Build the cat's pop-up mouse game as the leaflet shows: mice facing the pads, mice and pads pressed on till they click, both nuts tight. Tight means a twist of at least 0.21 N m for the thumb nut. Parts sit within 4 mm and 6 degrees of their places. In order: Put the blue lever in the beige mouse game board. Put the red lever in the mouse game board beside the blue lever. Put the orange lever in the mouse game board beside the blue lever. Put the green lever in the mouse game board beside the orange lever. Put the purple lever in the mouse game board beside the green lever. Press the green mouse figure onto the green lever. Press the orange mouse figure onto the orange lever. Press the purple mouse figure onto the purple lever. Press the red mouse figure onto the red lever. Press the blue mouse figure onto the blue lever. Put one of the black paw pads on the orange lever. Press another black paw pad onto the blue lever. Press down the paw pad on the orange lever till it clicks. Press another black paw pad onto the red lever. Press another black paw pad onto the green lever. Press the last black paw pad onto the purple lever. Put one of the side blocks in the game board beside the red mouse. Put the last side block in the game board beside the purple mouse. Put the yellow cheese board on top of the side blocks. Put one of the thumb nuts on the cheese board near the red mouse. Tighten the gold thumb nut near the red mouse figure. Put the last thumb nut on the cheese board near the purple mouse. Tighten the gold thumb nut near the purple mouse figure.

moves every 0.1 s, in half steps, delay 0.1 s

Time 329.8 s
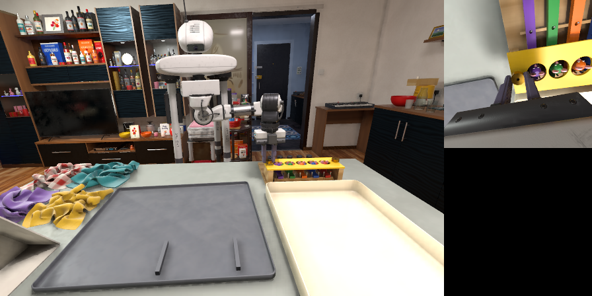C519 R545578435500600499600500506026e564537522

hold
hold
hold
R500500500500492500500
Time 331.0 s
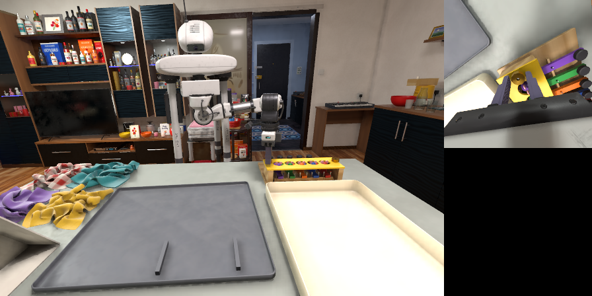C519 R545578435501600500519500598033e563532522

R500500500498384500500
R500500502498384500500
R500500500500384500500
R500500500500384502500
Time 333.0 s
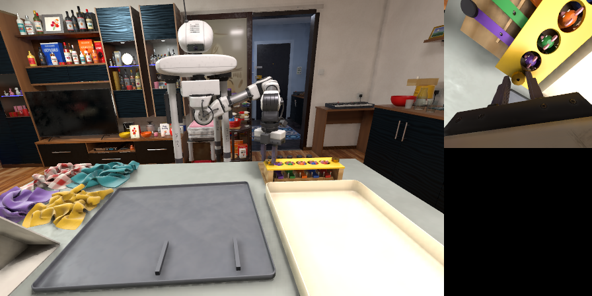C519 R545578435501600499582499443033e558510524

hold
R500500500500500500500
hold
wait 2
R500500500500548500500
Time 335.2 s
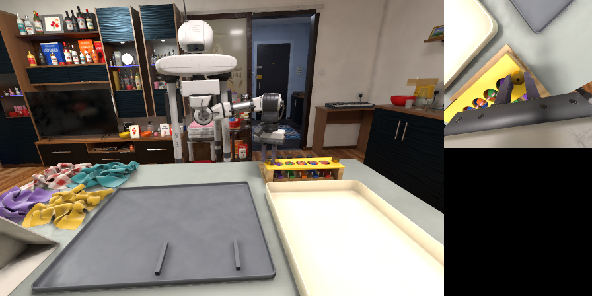C519 R545578435500600500418500557026e563531523

R500500500500616500500e502522496
R500500500500616500500
R500500500500618500500e498486500
R500500500500618500500
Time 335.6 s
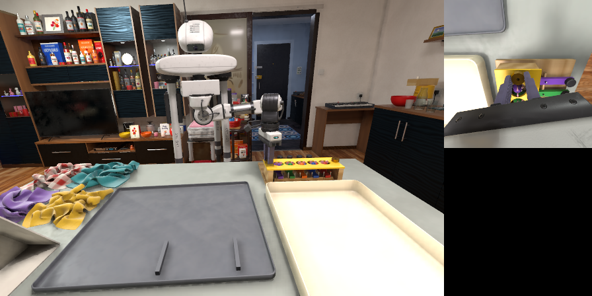C519 R545578435500600500490500600026e563535522

R500500500500616500500
R500500500500616500500
R500500500500616500500
R500500500500616500500
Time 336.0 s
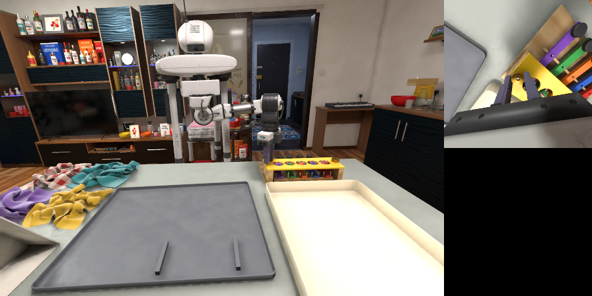C519 R545578435501600500570500572026e563535522

R500500500500610500500
R500500500500570500500
hold
hold
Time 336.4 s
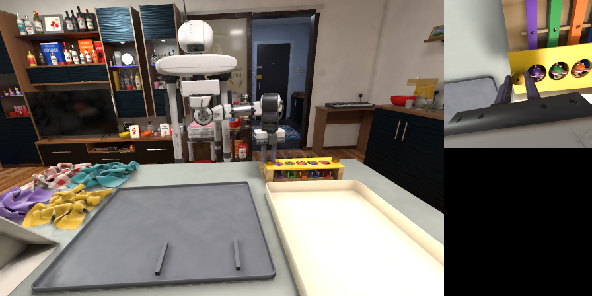C519 R545578435501600499600500507026e564537522

R500500500500500500500
hold
R500500500500500500514
R500500500500500500507
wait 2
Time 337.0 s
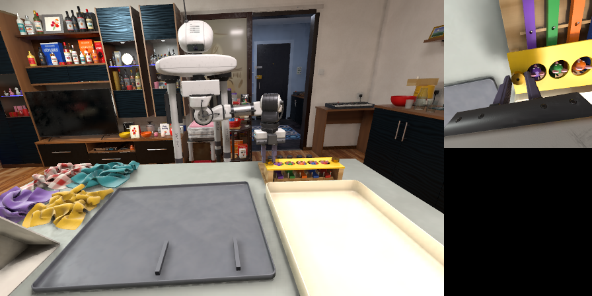C519 R545578435501600499600500505036e564537522

hold
hold
R500500500500492500500
R500498500500452500500
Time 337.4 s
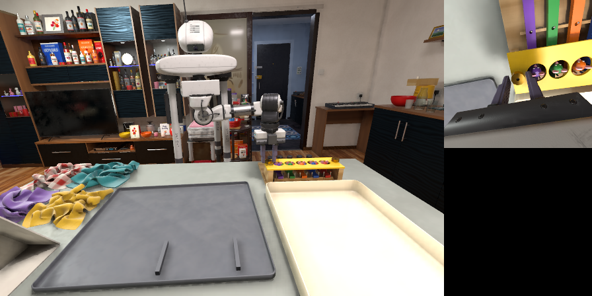C519 R545578435501600499600499505033e564537522

R500498500500408500500
R500498500500388500500
R500500500500384500500
R500500500500384500500
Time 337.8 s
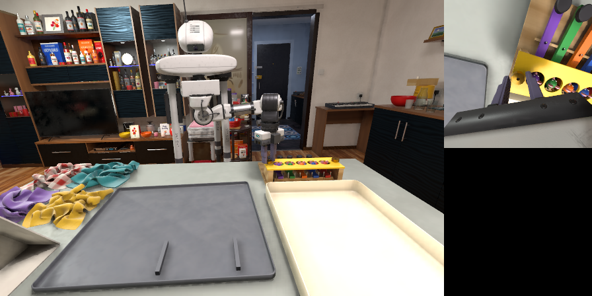C519 R545578435501600500581500558033e563535522

R500500500500384500500
R500500500500382500500
R500500500498382500500
R500500500498384500500
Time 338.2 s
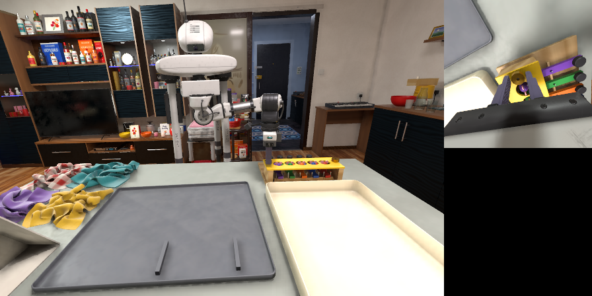C519 R545578435501600500508500600033e563531523

R500500500500384500500
R500500500500384500500
R500500500500384500500
R500500500500384500500
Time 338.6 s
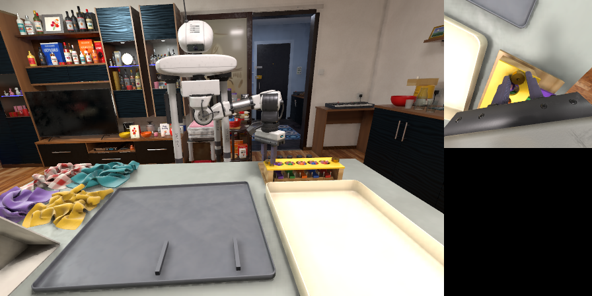C519 R545578434501600500429501570033e562526523

R500498500498384500500
R500498500498384500500
R500500502500382500500
R500500500500382500500e494478502
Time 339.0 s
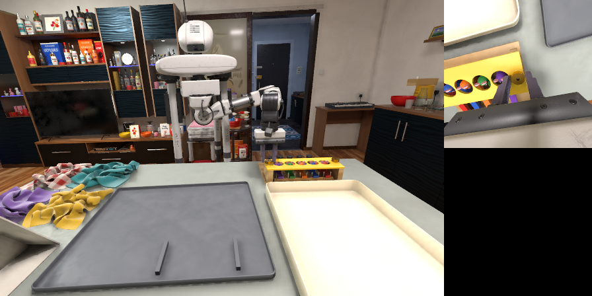C519 R544578435501600500400501492033e561520524

R500500500500384500500
R500500500498384500500
R500500500498384500500e494478504
R500500500500384500500e500498500
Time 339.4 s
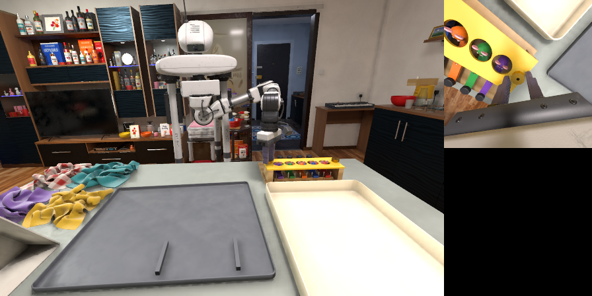C519 R545578435501600500443500418033e559514524

R500500500500384500500
R500500500500384500500e502506500
R500500500500384500500e504510502
R500502500500382502500
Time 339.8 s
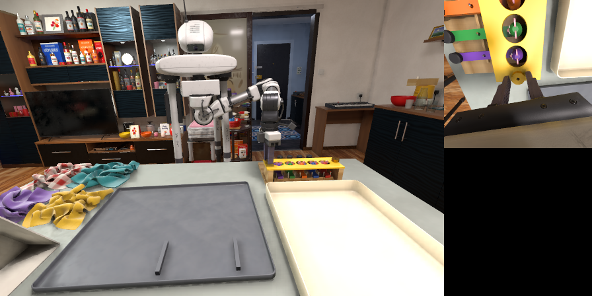C519 R544578435501600499525499403033e559513524

R500500500500390500467
R500498500500432500500
R500498500500476500500
R500500500
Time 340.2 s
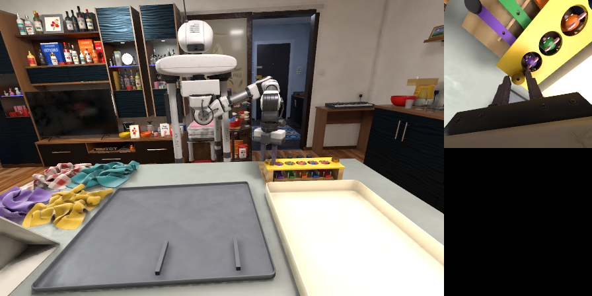C519 R544578435501600499583499444027e558510524

hold
hold
R500500500500548500500
R500500500500598500500
R500500500500616500500e514540501
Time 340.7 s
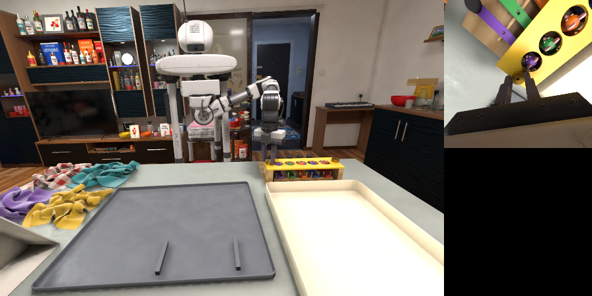C519 R544578435500600499576499435026e558511524

R500500500500616500500
R500500500500616500500
R500500500500616500500
R500500500500616500500
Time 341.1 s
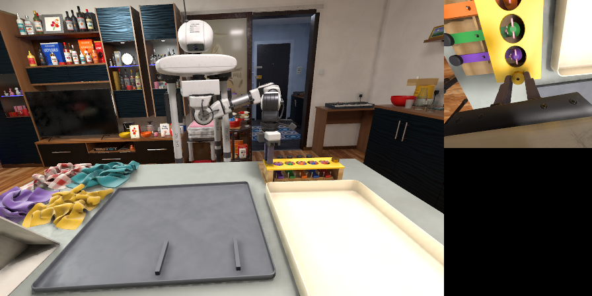C519 R544578435500600499500499400026e560518524

R500500500500616500500
R500500500500618500500
R500500500500618500500e506532496
R500500500500616500500
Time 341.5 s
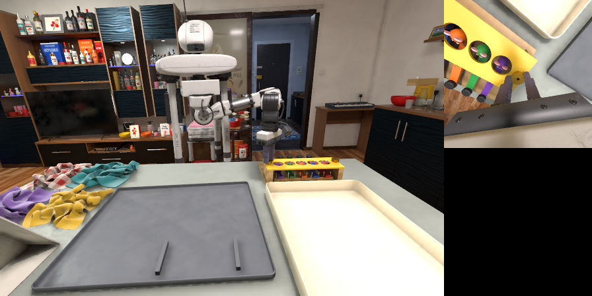C519 R545578435500600500423500436026e562524524

R500500500500616500500
R500500500500616500500
R500500500500616500500
R500500500500618498500
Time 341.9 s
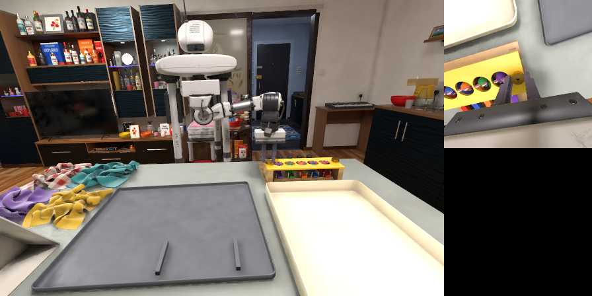C519 R545578435500600500401500517026e563529523

R500500500500618498500
R500500500500616500500
R500500500500616500500
R500500500500618500500e500504498
